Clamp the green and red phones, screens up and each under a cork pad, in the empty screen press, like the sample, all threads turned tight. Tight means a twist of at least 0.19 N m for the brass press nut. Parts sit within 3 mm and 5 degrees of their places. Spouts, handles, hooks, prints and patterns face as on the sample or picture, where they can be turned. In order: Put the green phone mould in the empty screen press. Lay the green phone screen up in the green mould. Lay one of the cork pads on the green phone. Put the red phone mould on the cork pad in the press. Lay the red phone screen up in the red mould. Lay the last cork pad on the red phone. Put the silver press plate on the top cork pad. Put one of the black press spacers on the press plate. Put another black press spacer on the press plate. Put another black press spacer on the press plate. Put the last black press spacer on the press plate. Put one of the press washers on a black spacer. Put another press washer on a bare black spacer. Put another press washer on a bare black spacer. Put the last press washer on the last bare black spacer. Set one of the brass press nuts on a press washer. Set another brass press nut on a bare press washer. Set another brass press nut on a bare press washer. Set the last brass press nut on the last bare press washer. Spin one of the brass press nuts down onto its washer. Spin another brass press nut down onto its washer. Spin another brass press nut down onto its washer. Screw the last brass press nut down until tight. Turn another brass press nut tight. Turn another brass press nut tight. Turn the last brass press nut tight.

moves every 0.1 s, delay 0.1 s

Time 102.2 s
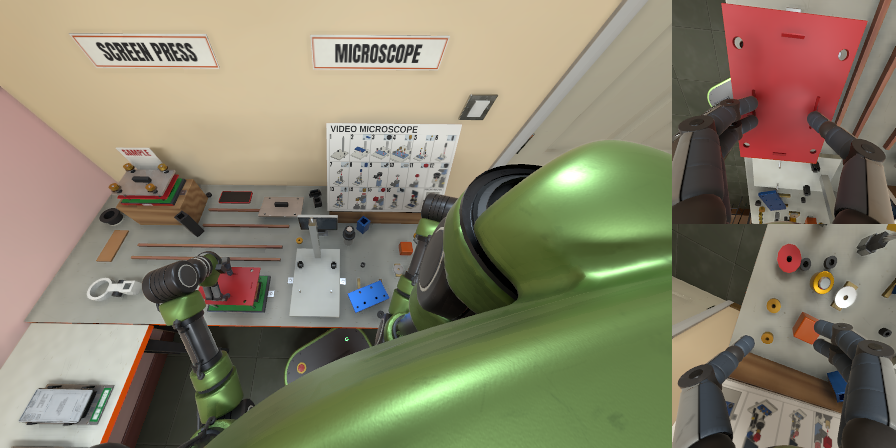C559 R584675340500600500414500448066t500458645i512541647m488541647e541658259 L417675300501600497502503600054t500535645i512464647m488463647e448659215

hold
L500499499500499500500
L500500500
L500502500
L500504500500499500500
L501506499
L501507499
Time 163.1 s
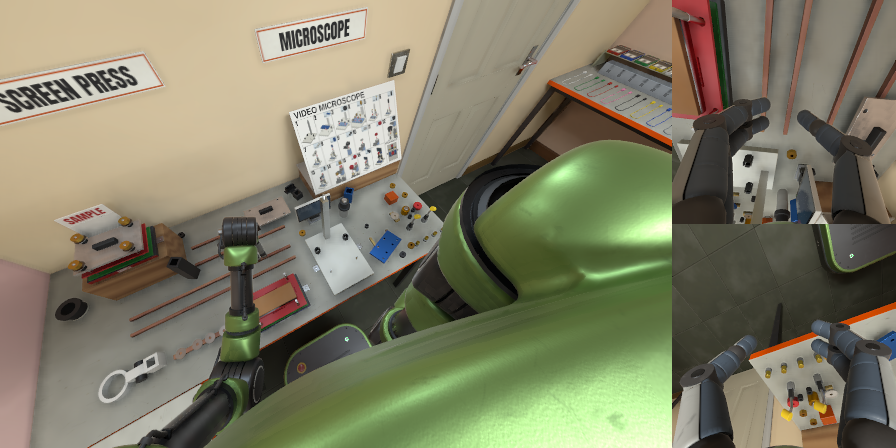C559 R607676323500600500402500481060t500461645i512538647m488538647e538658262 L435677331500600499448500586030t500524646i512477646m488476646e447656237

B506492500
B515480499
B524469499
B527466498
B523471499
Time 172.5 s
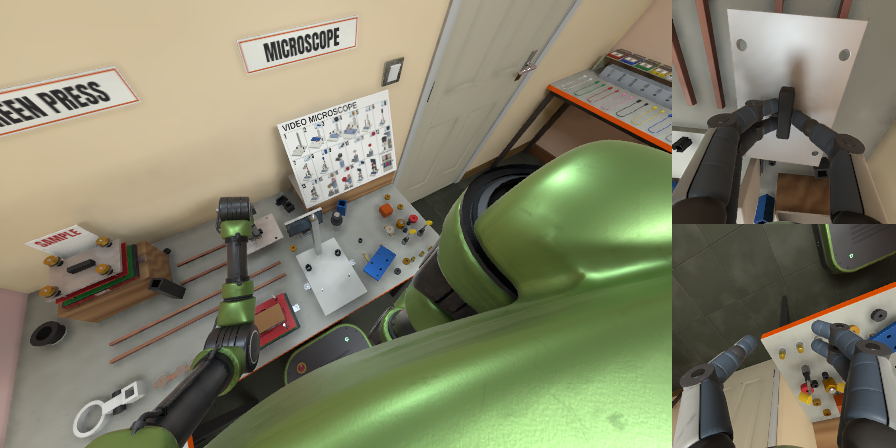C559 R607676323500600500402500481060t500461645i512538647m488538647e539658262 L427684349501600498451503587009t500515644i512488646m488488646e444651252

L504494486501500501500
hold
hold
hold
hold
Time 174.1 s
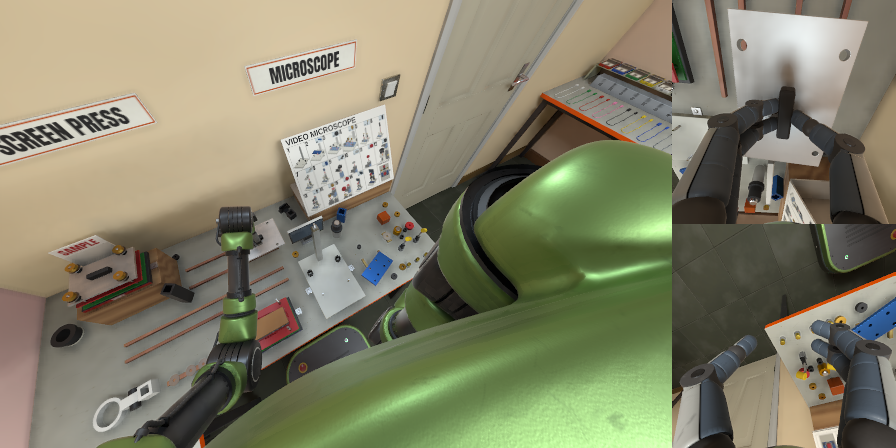C559 R607676323500600500402500481060t500461645i512538647m488538647e539658262 L429682343500600500451500587009t500515644i512488646m488488646e445654246

hold
Lt500476488i500523488m500522488 B497501500
B488505500
B474510500
B459515500
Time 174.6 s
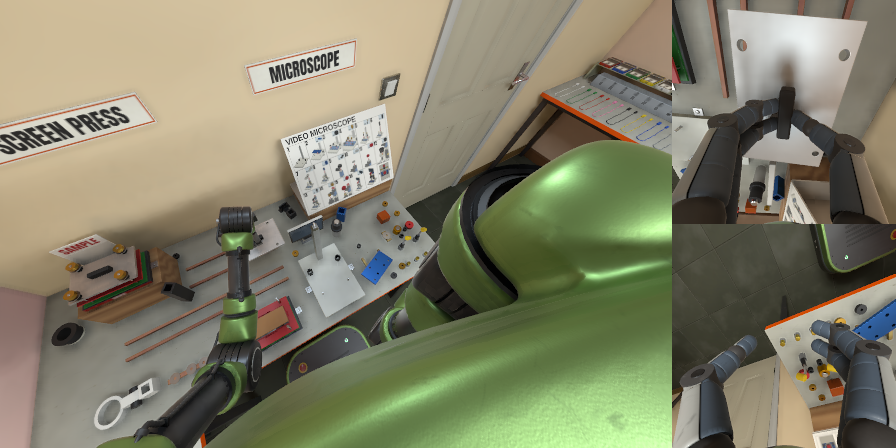C559 R607676322500600499402500481060t500461645i512538647m488538647e539658261 L429683341500600499451501587009t500515644i512488646m488488646e445653244

B449519500
B444521500
B445521500
B450519500
B460515499
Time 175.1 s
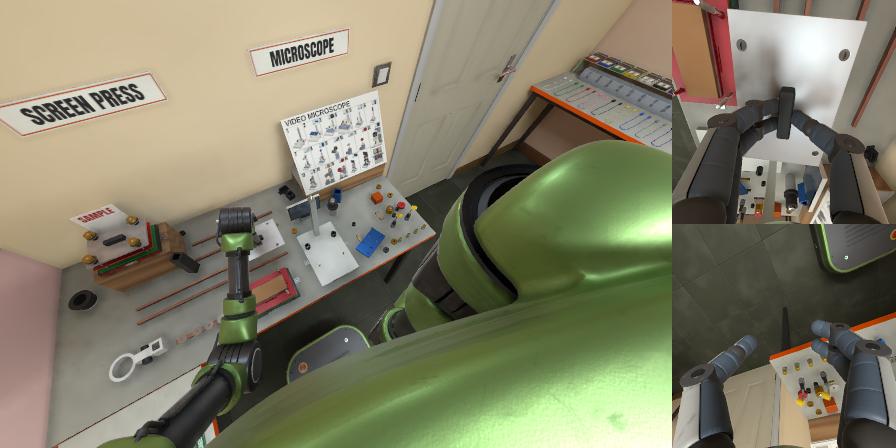C559 R607675324500600500402500481060t500461645i512538647m488538647e538659267 L429682343500600500451500587009t500515644i512488646m488488646e444654250

B473510499
B488505500
hold
hold
hold
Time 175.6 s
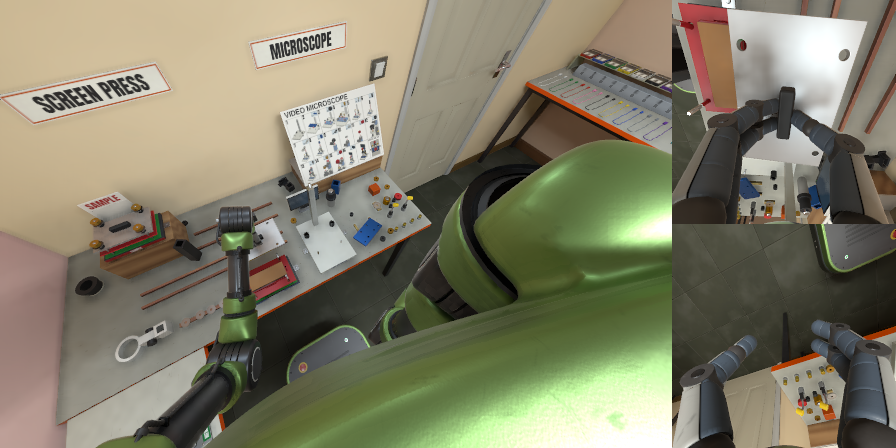C559 R607676324500600500402500481060t500461645i512538647m488538647e539658263 L429682343500600500451500587009t500515644i512488646m488488646e445654246

hold
hold
L504498484500500500500 B500500500
L508501474498500499500
L513505460496500499500
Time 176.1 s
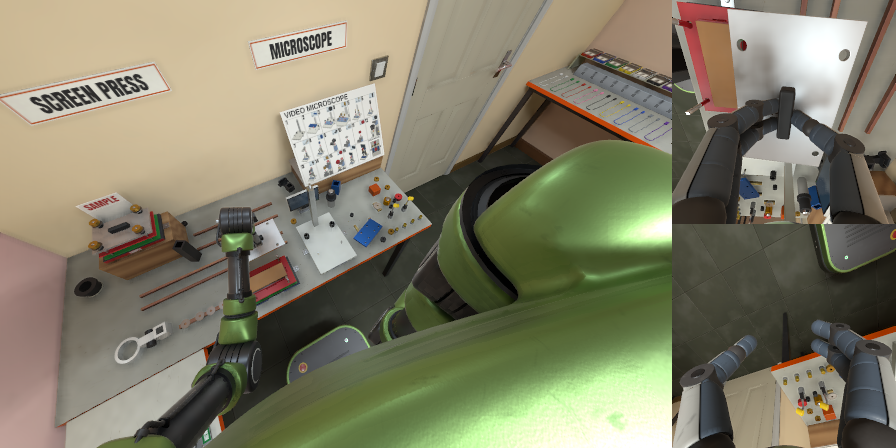C559 R607676323500600500402500481060t500461645i512538647m488538647e539658263 L429683340500600500451500587009t500515644i512488646m488488646e445654244

L517506449495501499500
L519506443494501499500
R500499498 L519507442495501498500
L516510452495500498500
L512512465
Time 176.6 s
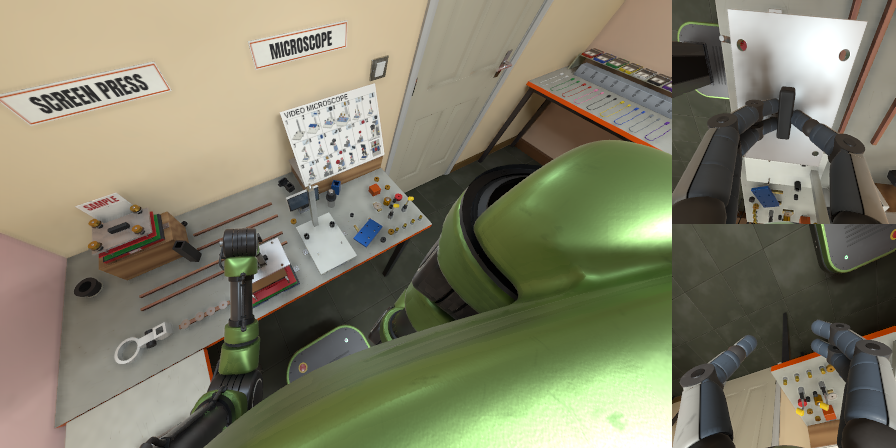C559 R607676323500600500402500481060t500461645i512538647m488538647e539658262 L436686320502600493452507588009t500515644i512488646m488488646e447658227

L507509479t500476489i500524487m500523488
L503505490
hold
hold
hold
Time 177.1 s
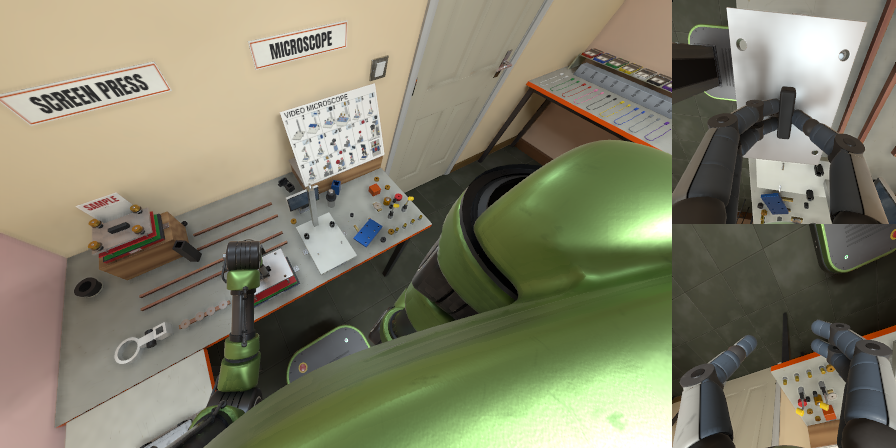C559 R607676324500600500402500481060t500461645i512538647m488538647e539658262 L438689315503600491452509587009t500515645i512489646m488489646e448658222

hold
L500498499
L500499499502501501500
L500501500503501502500
L500503499
L500505499
L500505499
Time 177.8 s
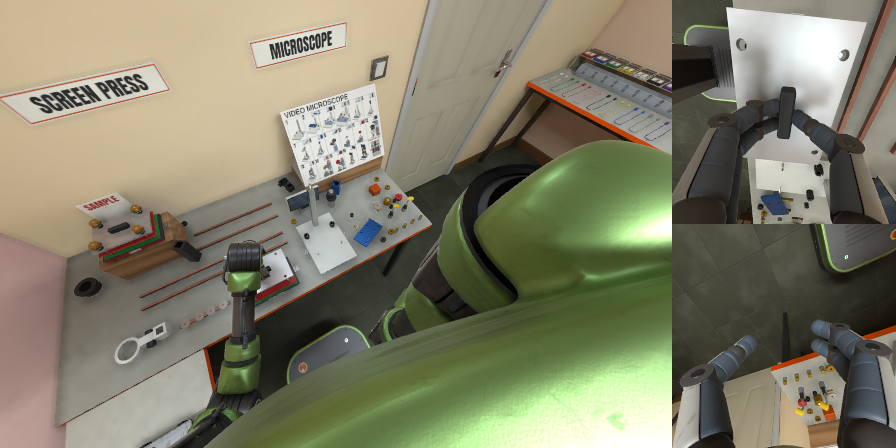C559 R607676324500600500402500481060t500461645i512538647m488538647e539658262 L438690315501600493453506588009t500515645i512489646m488489646e448659221

L500504499
L500502499
hold
hold
hold
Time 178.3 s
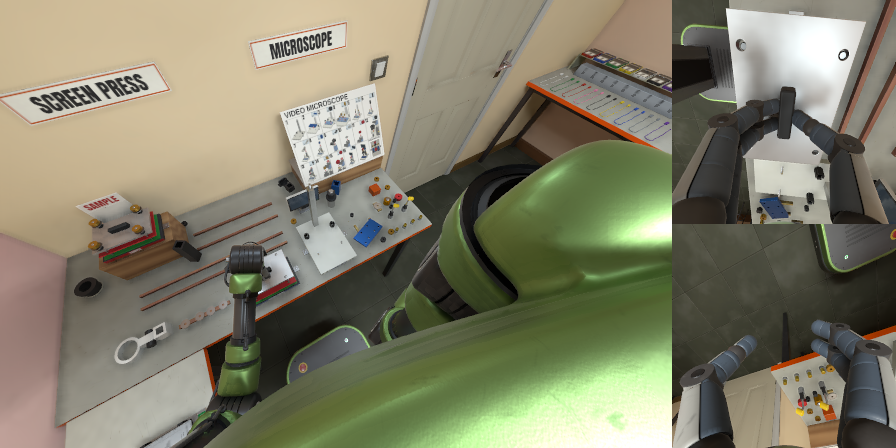C559 R607676324500600500402500481060t500461645i512538647m488538647e539658262 L438692315501600494453506588009t500515645i512489646m488489646e448659220

L500505499
L500512499
L500518499
L500519499
L500517499
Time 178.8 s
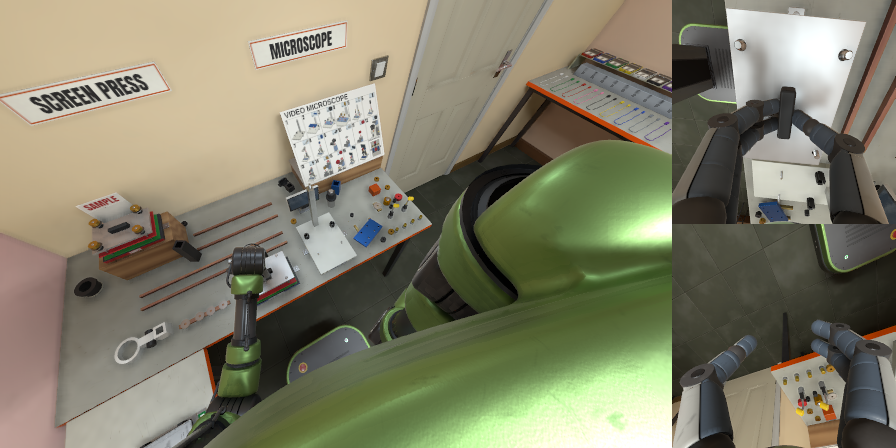C559 R607676324500600500402500481060t500461645i512538647m488538647e539658262 L438696316501600493452506588009t500515645i512489646m488489646e448659220

L500513499
hold
hold
hold
hold
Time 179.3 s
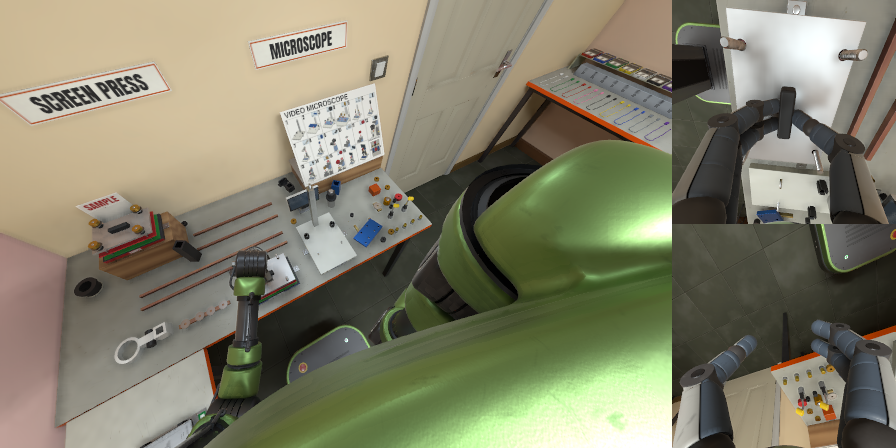C559 R607676324500600500402500481060t500461645i512538647m488538647e539658262 L438701316501600493453506588009t500516645i512489646m488489646e448659219

L500499499t500481492i500518491m500517491
Lt500493498i500506498m500506498
Lt500501500i500499500m500499500
L500498499t500502500i500498500m500498500
L500495499t500503500i500497500m500497500
L500492499t500504499i500497499m500496499
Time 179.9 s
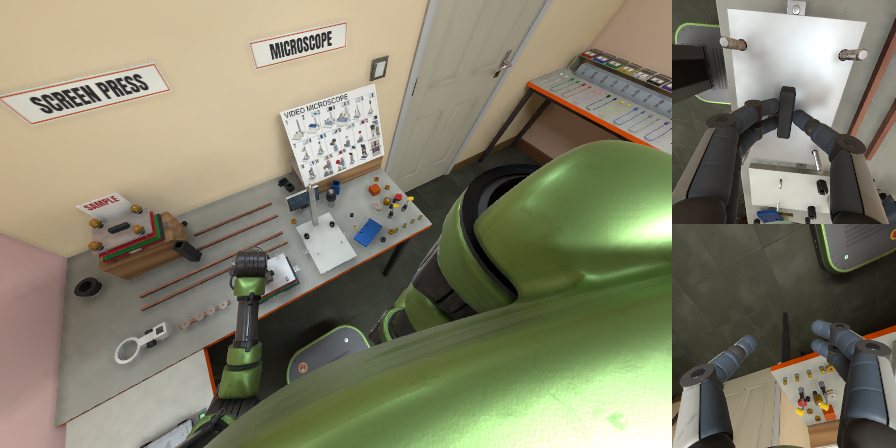C559 R607676324500600500402500481060t500461645i512538647m488538647e539658262 L438701316501600494453506588014t500518645i512486646m488486647e448659219

L500487498t500505500i500494500m500494500
L500483498t500502500
L500480498
L500480499m500498500
L500485499
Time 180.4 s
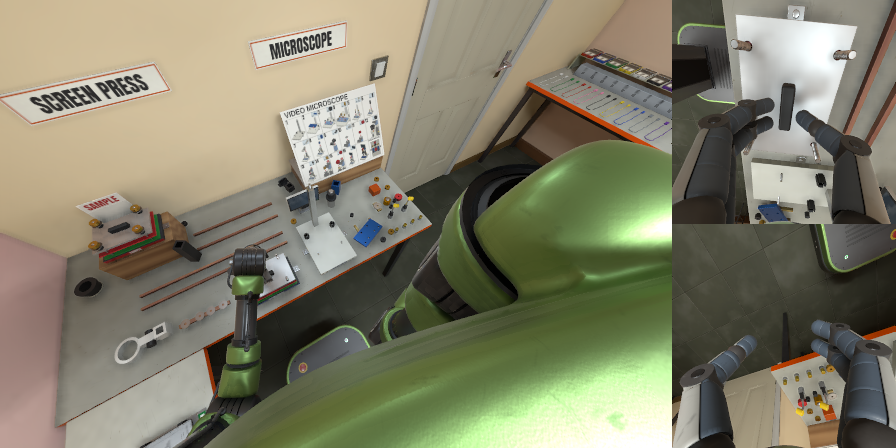C559 R607676324500600500402500481060t500461645i512538647m488538647e539658262 L438696316501600494453506588024t500522645i512481646m488481646e448659220

L500491499
hold
hold
hold
hold
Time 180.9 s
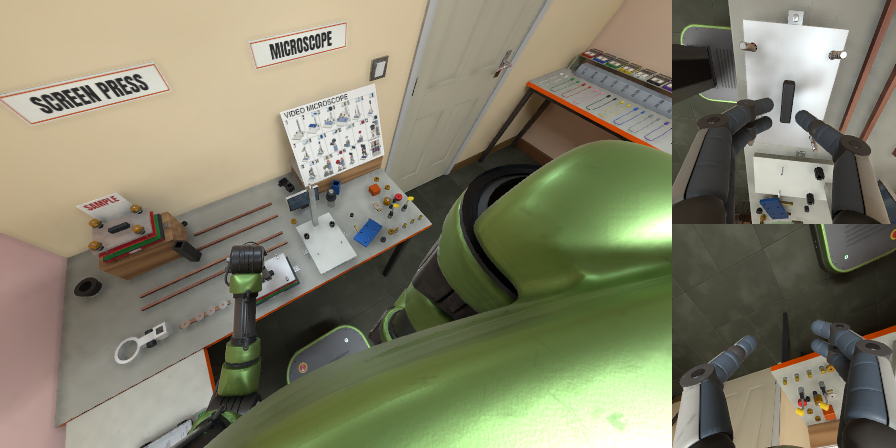C559 R607676324500600500402500481060t500461645i512538647m488538647e539658262 L438692316501600494453506588024t500521645i512480646m488480646e448659221

R489503508500508500500t500508500i500492500m500492500 L499499500503492495500
R476507517501516499500t500512500i500488500m500488500 L499498502505484490500
R464511527505527497500t500512500i500488500m500488500 L497496504508474484500
R458512531511534495500t500512500i500488500m500488500 L496494507510467480500
R458512530519537493500t500503499i500498499m500498499 L493491509512462477500
R460511527526537492500t500507498i500494499m500494499 L490488511512460476500
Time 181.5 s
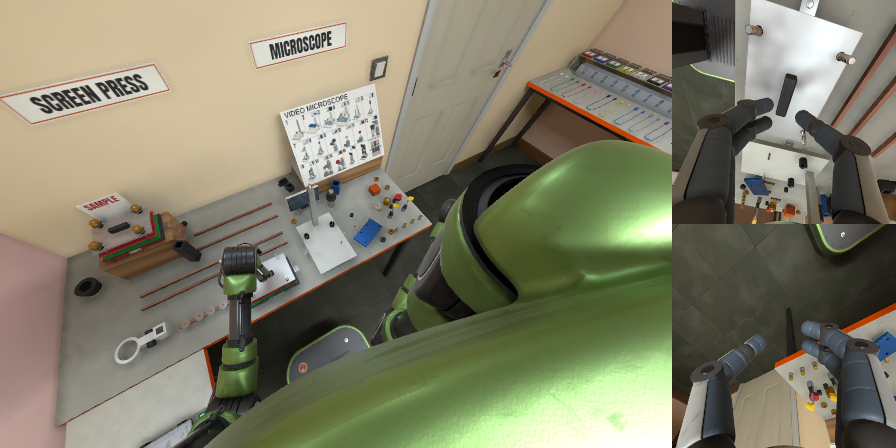C559 R596679332504600505400503509032t500475645i512524647m488524647e540658260 L438691318518598504432509573024t500521645i512480646m488480646e447659219

R464511523532536494500t500501500i500499500m500499500 L487486513513459476500
R467510521534535497500t500505499i500495499m500495499 L484484513513458476500
R469510521535535503500t500500501i500498500m500498500 L480483514513458476500
R469510522534534509500t500502500i500498500m500498500 L476481514513458476500
R469510522532534515500t500506498i500495499m500495499 L472480514513458477500
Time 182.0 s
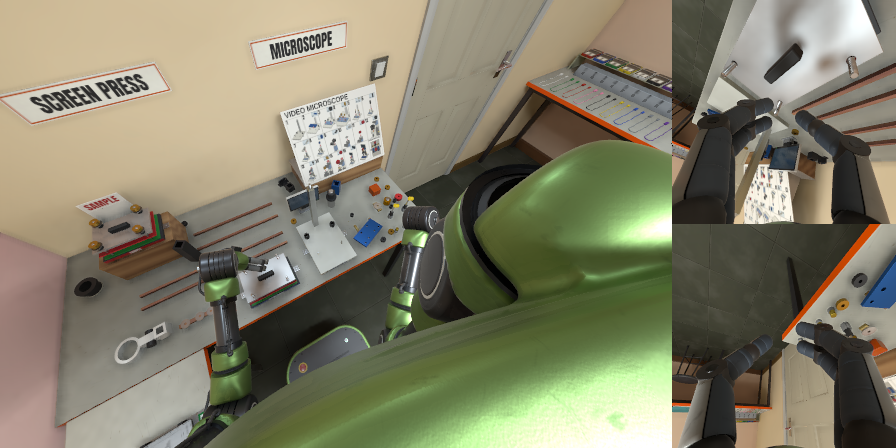C559 R583683343520590539416494555025t500479645i512520646m488521646e540657249 L433686324537585537408527529024t500521645i512480646m488480646e447659218

R469510523529534521500t500501500i500499500m500499500 L469479513514458477500
R470510523525534526500t500505499i500496499m500496499 L465478510514458477500
R470510523522533529500t500497502i500502501m500502501 L461477508514458477500
R470510523518533532500 L457477505514457477500
R469509524514532534500 L454478502514457478500
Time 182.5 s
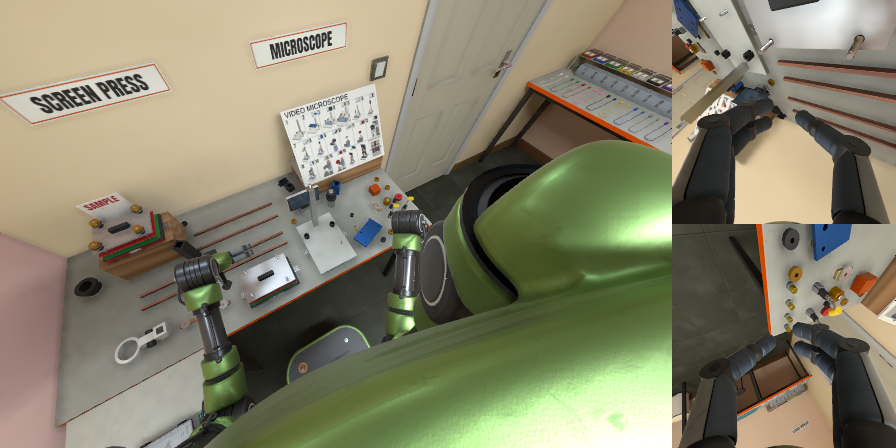C559 R571687353519577561456451575020t500482645i512518646m488518646e542657249 L419677330530564571417555486024t500521645i512480646m488480646e447659216

R470509524511532536500 L452479498514457478500
R470509524508531537500 L449479494514458478500
R470509524506532538500 L448480489514458478500
R469509525504532538500 L446481485514458478500
R469509525501532537500 L446483480515457478500
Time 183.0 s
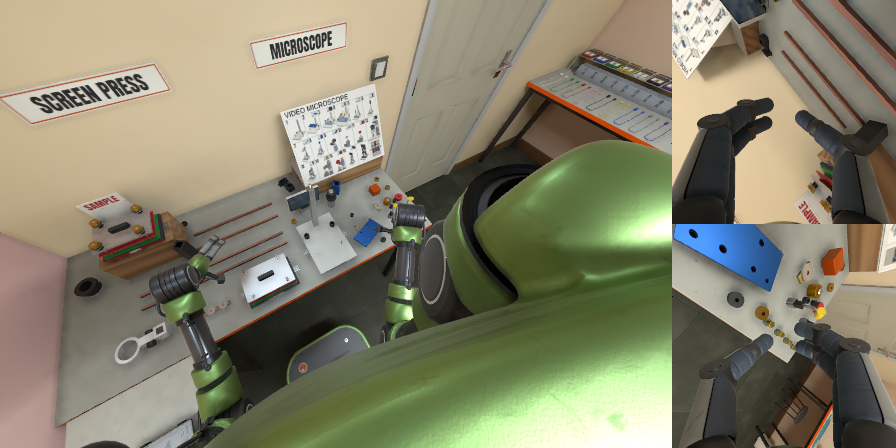C559 R558691363510575565518434573023t500479646i512520646m488520646e542658257 L399668329499544590454580461024t500521645i512480646m488480646e448659215

R469509525497533536500 L445484476515457478500
R469509526492533535500 L446486471515457478500
R468508526488534533500 L447488467515457478500
R468508527483534530500 L450492463515458478500
R469508525480533525500 L454494461515460480500
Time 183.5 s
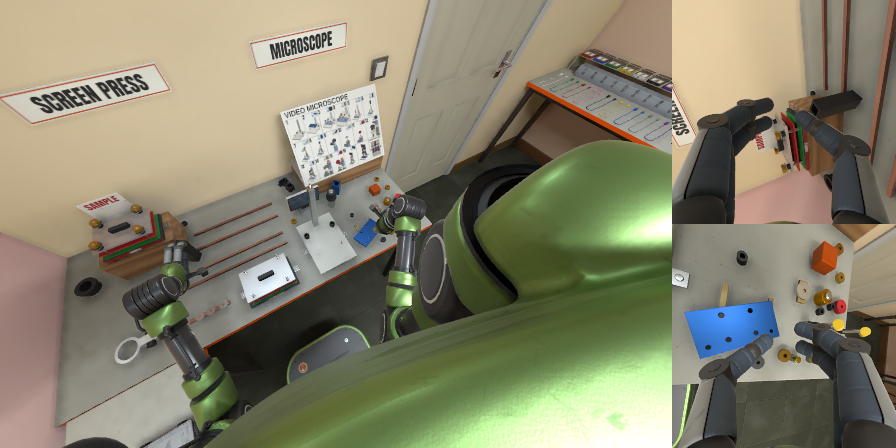C559 R546695373502582557574460555023t500479646i512520646m488520646e544659269 L377663319459532585504594466024t500521645i512480646m488480646e449659214

R477505518484524518500 L467496469511470485500
R487502509490514510500
R495500503
hold
hold
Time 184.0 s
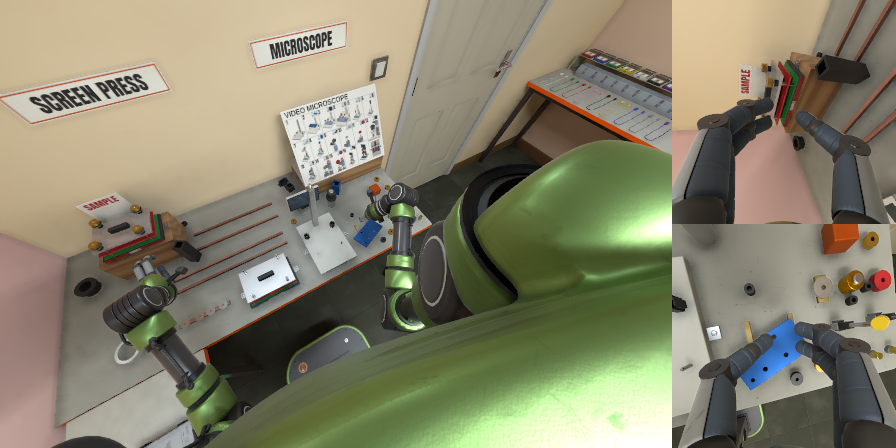C559 R539697378498591542591484538023t500479646i512520646m488520646e545658276 L367661310439532573527594482024t500521645i512480646m488480646e450659213

hold
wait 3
L500499500
hold
hold
hold
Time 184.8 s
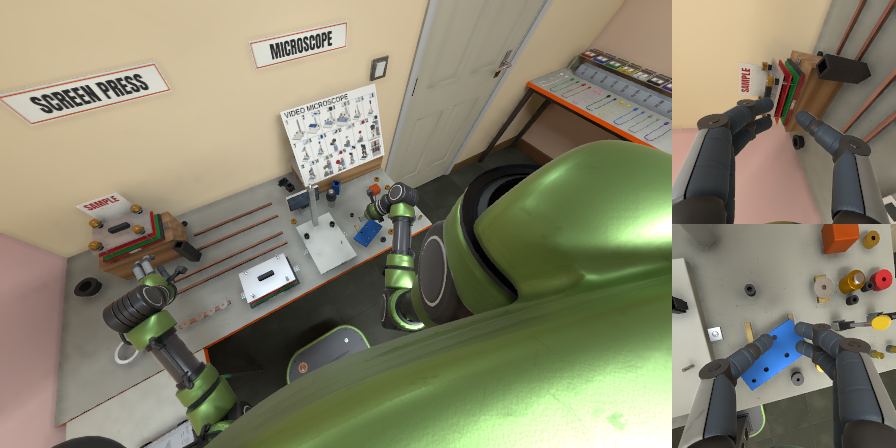C559 R539697378498591542591484538023t500479646i512520646m488520646e545658277 L366661310438532572527595482024t500521645i512480646m488480646e450659213

hold
R491502509490509504500 L489500484505487494500
R481504519479519507500 L477500469510474487500
R472508528471529508500 L469501455514463482500
R468511530468533506500 L467502449516459479500
R464517531473536504500 L471504446516458479500
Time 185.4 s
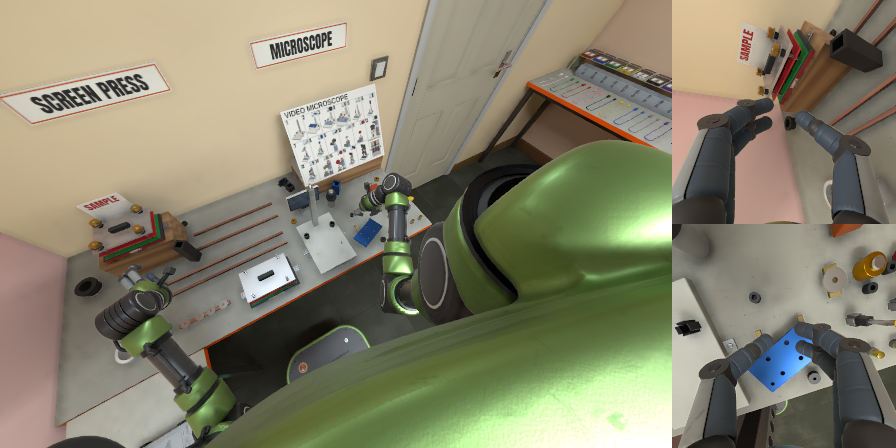C559 R533700384499597523598496521023t500479646i512520646m488520646e546657287 L359662301426534558542591500024t500521645i512480646m488480646e450659213

R463522530479537502500 L475506444517458479500
R468527524487533501500 L480508443517458479500
R477528517494527501500 L485509442517458479500
R487522509499518501500 L490510444517458479500
L495511445517458479500
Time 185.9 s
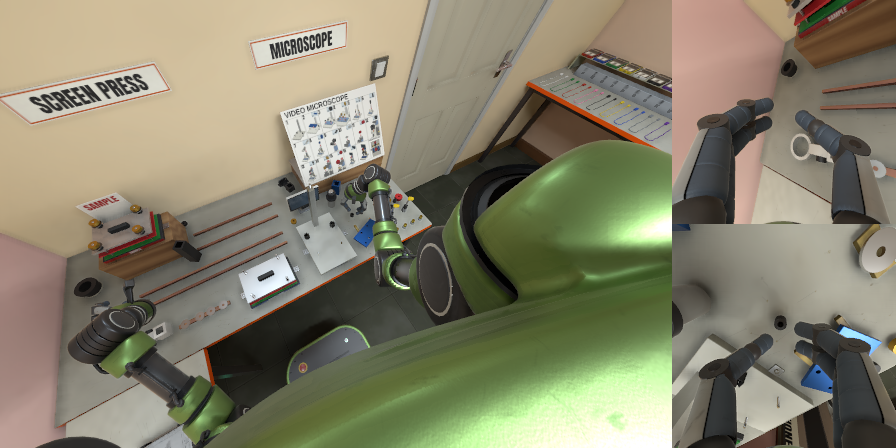C559 R521710394500600499597499476023t500479646i512520646m488520646e543652304 L350665276415551517552569551024t500521645i512480646m488480646e453659211

R498505501501504500500 L500512448518458478500
L504513450518458478500
L509513453518458479500
R500499499 L512512456518459479500
L516511460518459479500
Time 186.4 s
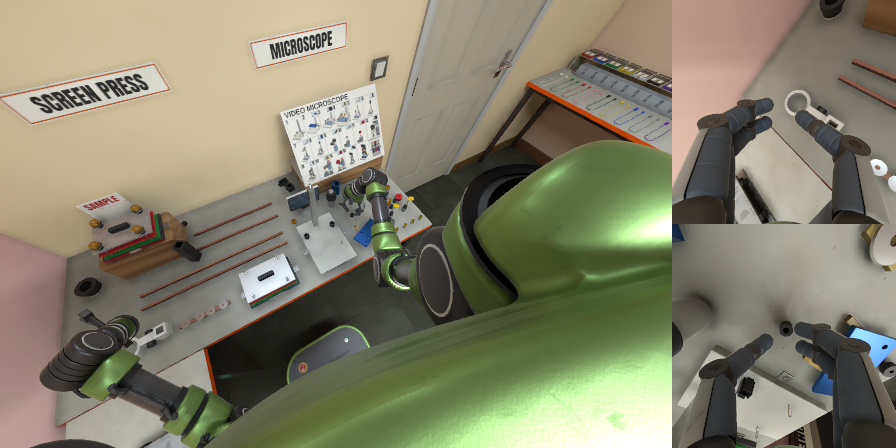C559 R520711394500600500596500472023t500479646i512520646m488520646e542652303 L351670258430571490531542585024t500521645i512480646m488480646e454659212

L519511463519459479500
L522510468519459479500
L524508472519459479500
L525506477520459479500
L525504481520459479500
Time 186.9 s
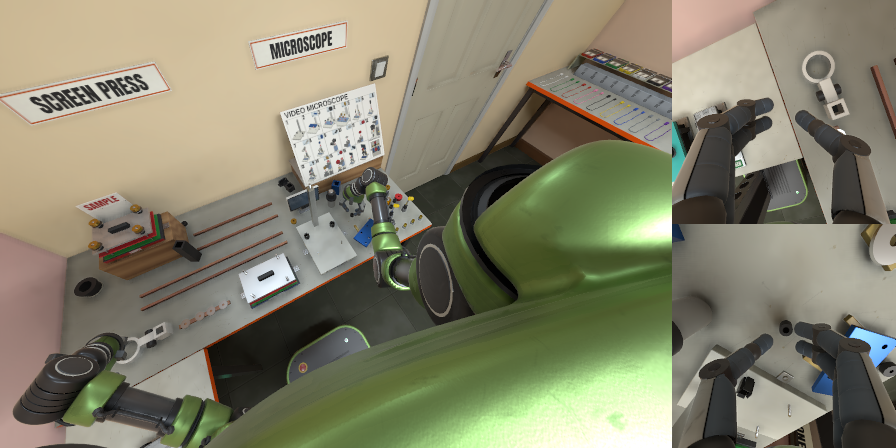C559 R520711394500600500596500472023t500479646i512520646m488520646e542652303 L360675244466592481482513598024t500521645i512480646m488480646e456658212

L525502485520460479500
L523500489519463480500
L520499493517468483500
L515498495513475487500
L509498497508484492500
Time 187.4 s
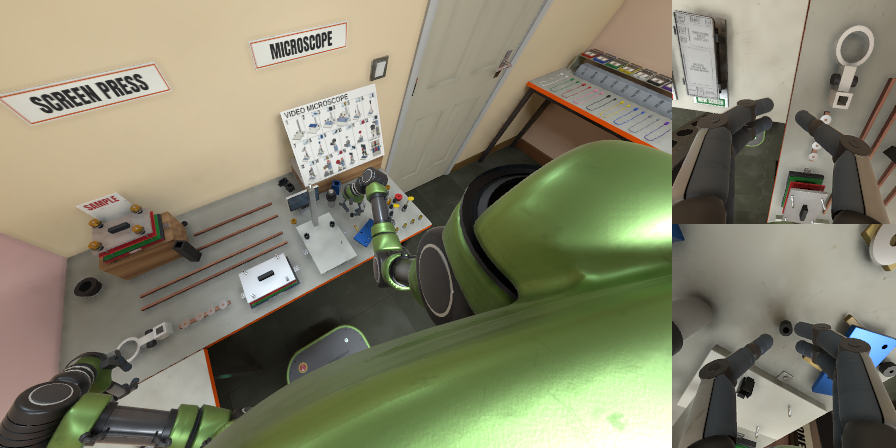C559 R520711394500600500596500472023t500479646i512520646m488520646e542652303 L369676240494600495443501582024t500521645i512480646m488480646e458658213

L505499498504491495500
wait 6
R500499499
hold
hold
hold
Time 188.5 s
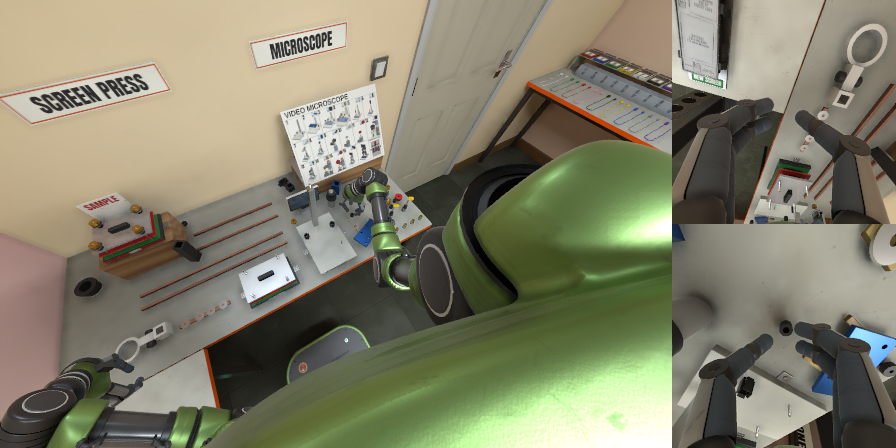C559 R520711394500600500596500472023t500479646i512520646m488520646e542652303 L371675240500600500434501575024t500521645i512480646m488480646e458658213

R500501499
R500503498
R500505498500499500500
R500506499
R500507499
R500507500
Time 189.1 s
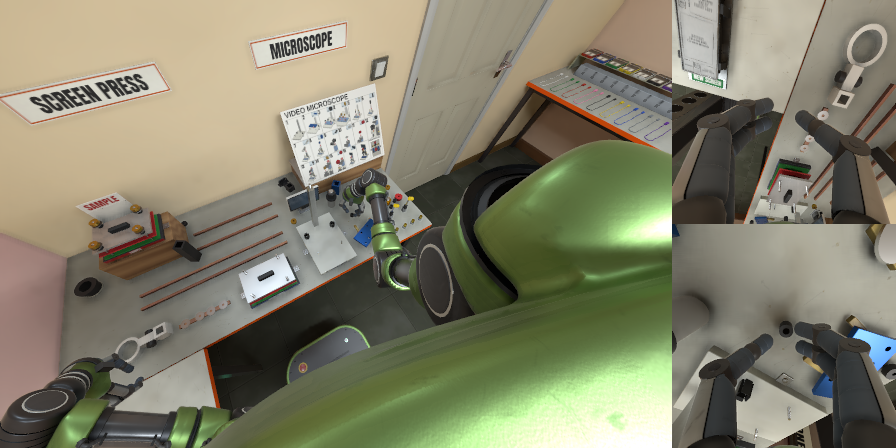C559 R520713394500600500596500473023t500479646i512520646m488520646e542652303 L371675240500600500434501575024t500521645i512480646m488480646e458658213

R500507499
R500507499
R500507499
R500507499
R500507499
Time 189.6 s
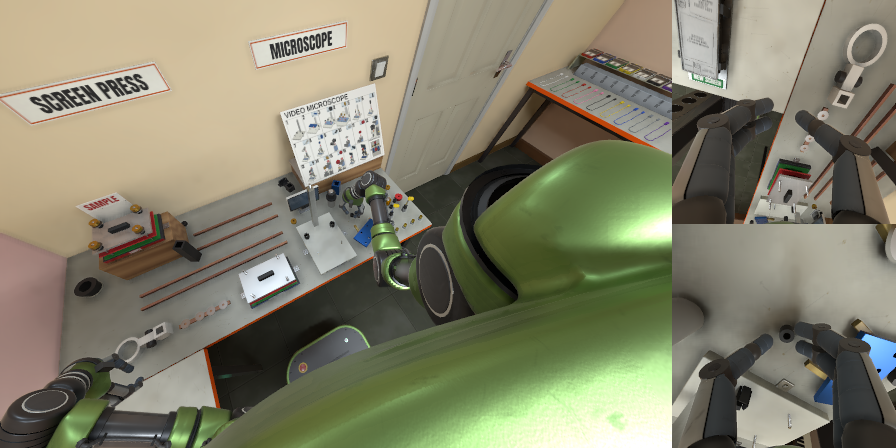C559 R520716394500600500596500473023t500479646i512520646m488520646e542652304 L371675240500600500434501575024t500521645i512480646m488480646e458658213

R500506499
hold
hold
hold
R501499499501501500500t500504500i500496500m500496500
Rt500505500
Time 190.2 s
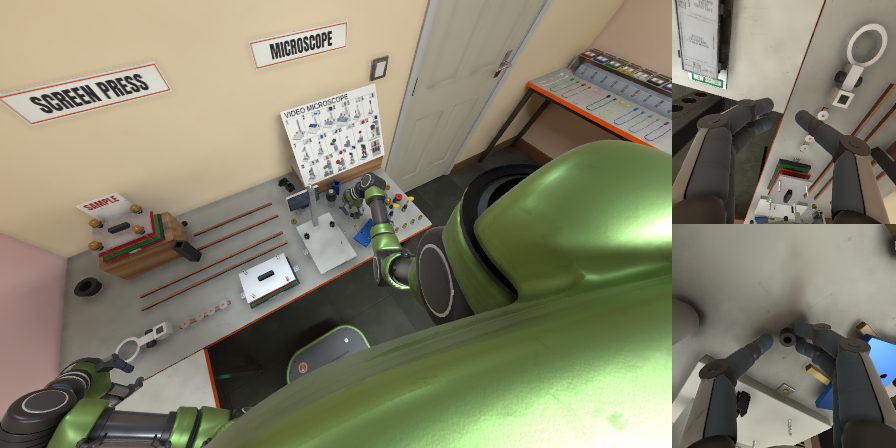C559 R520718394500600500596500473023t500479646i512520646m488520646e542652304 L371675240500600500434501575024t500521645i512480646m488480646e458658213

Rt500505500i500495500m500495500
R500499499500501500500t500505500i500495500m500495500
Rt500505500i500495500m500495500
Rt500505500i500495500m500495500
Rt500501500i500500499m500495500
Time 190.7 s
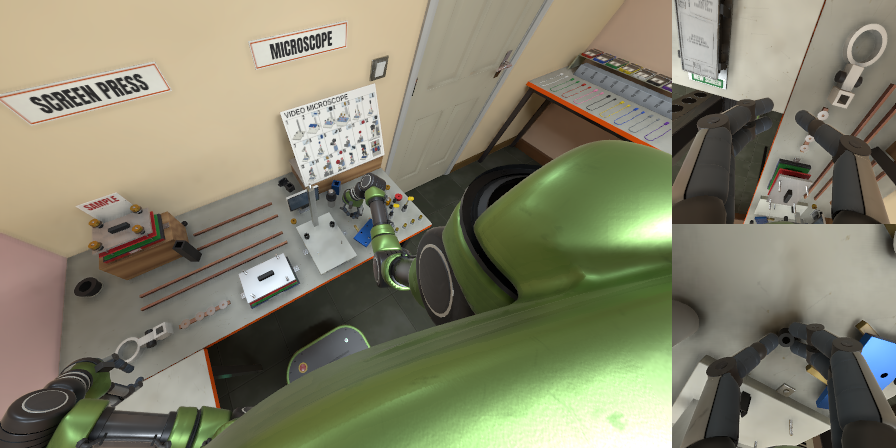C559 R520718394500600500596500472009t500487646i512514647m488512647e542652303 L371675240500600500434501575024t500521645i512480646m488480646e458658213

Ri500501500m500495500
R501499499t500503498i500497499m500499499
R501497500t500507497i500494498m500498498
R501493500t500508497m500498498
R500489499i500494498m500495498
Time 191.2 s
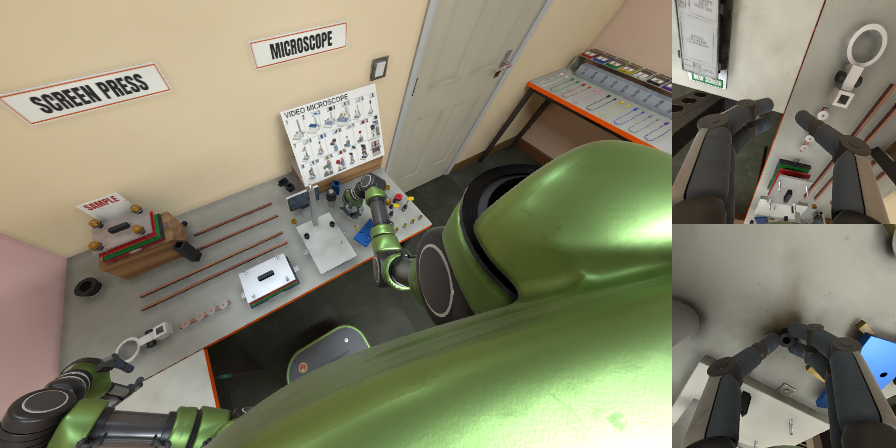C559 R520717394500600500596500472007t500488645i512513646m488511646e542652303 L371675240500600500434501575024t500521645i512480646m488480646e458658213

R500490499
Rt500507498
Ri500493498
hold
hold
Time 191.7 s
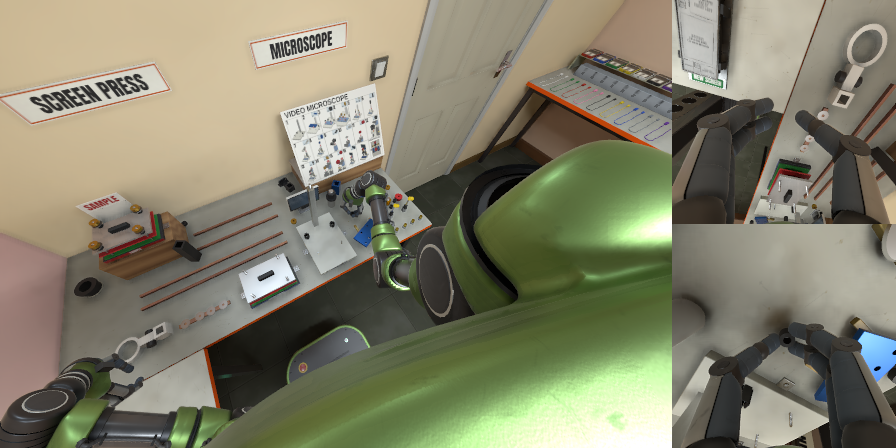C559 R520715394500600500596500472007t500488645i512513647m488511646e542652303 L371675240500600500434501575024t500521645i512480646m488480646e458658213

R495487494
R488476486
R476468472
R464469459
R455474448
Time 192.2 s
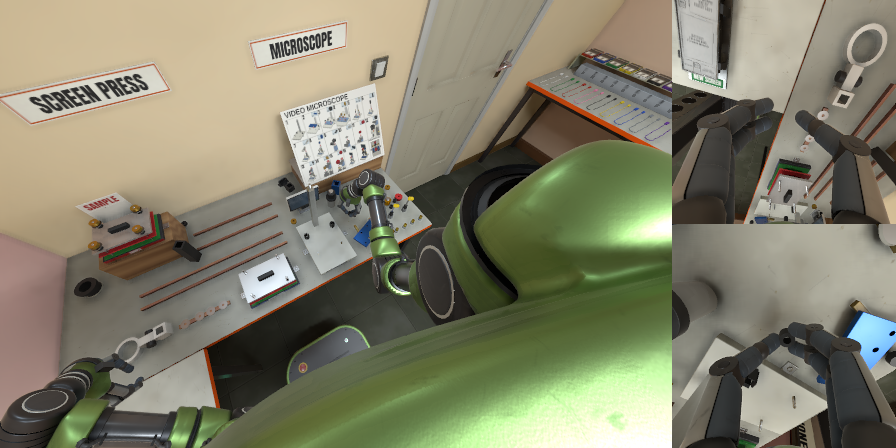C559 R516708389500600500596500472007t500488645i512513647m488511646e542653300 L371675240500600500434501575024t500521645i512480646m488480646e458658213

R449480442t500508497i500492497m500494498
R447484440t500509496m500493497
R447487439i500491496
R447488439
R446488439500499501500
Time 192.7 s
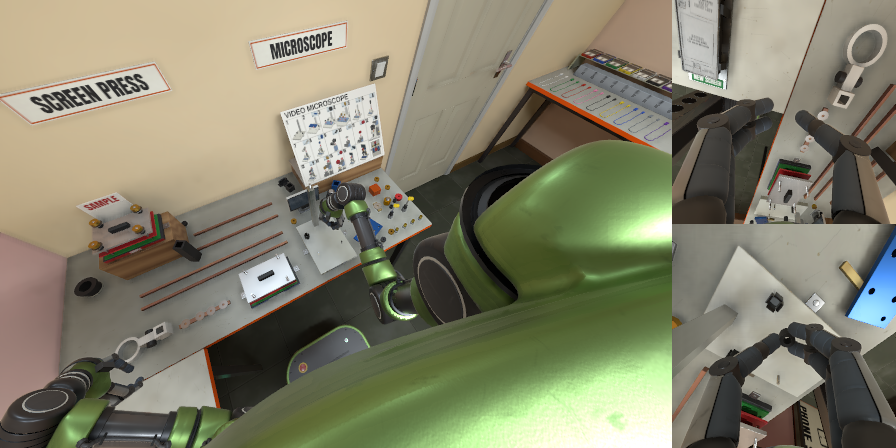C559 R494701365501600500596499472006t500489645i512513646m488511646e540658280 L371675240500600500434501575024t500521645i512480646m488480646e458658213

R446488439500495501500
R446488439499490501500
R446488439499482501500
R447488439499474501500
R447488439499467501500 L501499500
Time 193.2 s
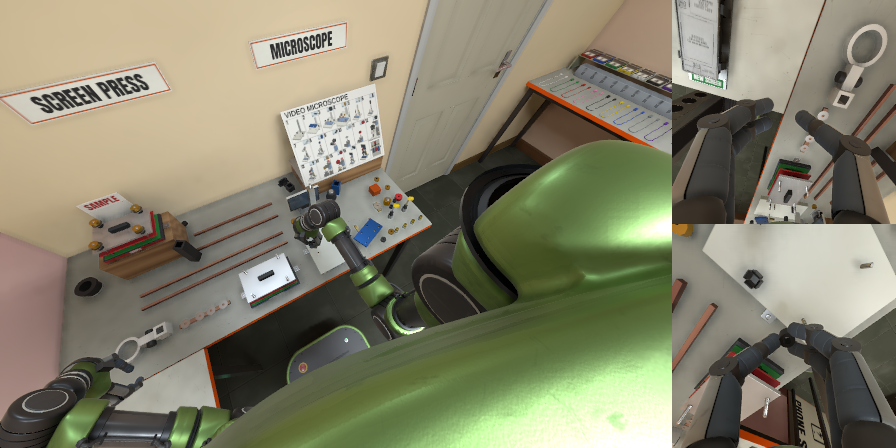C559 R472696342501600500599500487006t500489645i512513646m488511646e541659273 L371675240500600500434501575024t500521645i512480646m488480646e458658213

R446488439499462500500
R446488439499459500500
R446488439499458500500
R446488439499458501500
R446488439499459501500
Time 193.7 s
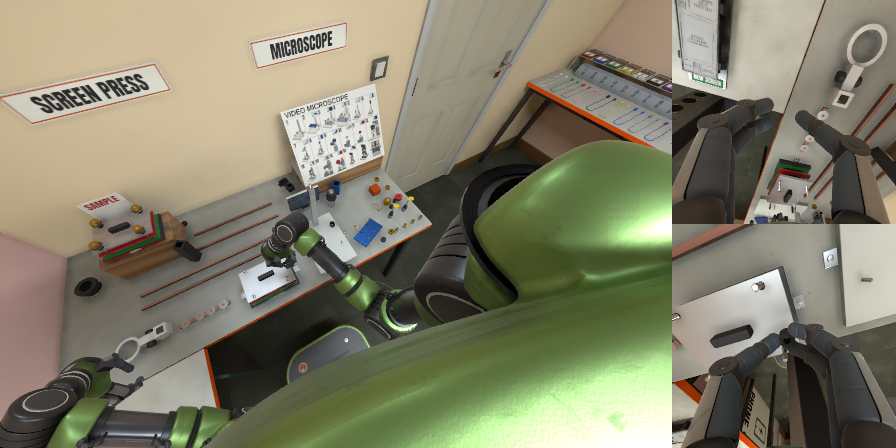C559 R453692321501600501594499533006t500489645i512513646m488511646e537658275 L371675241500600500434501575024t500521645i512480646m488480646e458658213

R447489441499462501500
R451491445499467501500
R459497454499475501500
R469502464499482501500
R481504477
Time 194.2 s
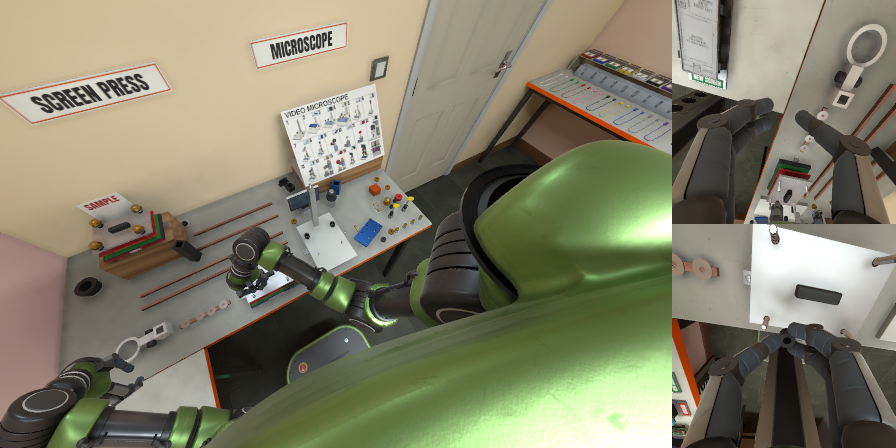C559 R434689300501600500570499571006t500489645i512513646m488511646e524656278 L371675241501600500434501575024t500521645i512480646m488480646e458658213

R491503488
hold
R500500499500499500500
hold
hold
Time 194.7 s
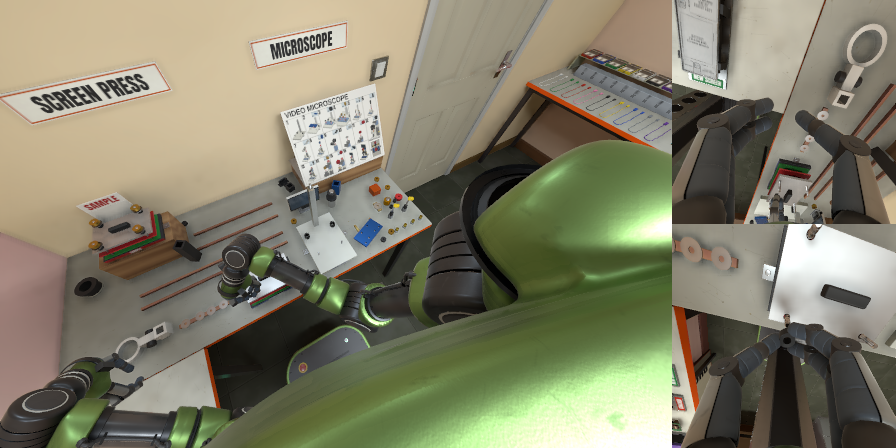C559 R430691296500600500565500576006t500489645i512513646m488511646e520655278 L371675240501600500434501575024t500521645i512480646m488480646e458658213

hold
R501501501
R500502502
R500503503
R499503503
R500503503
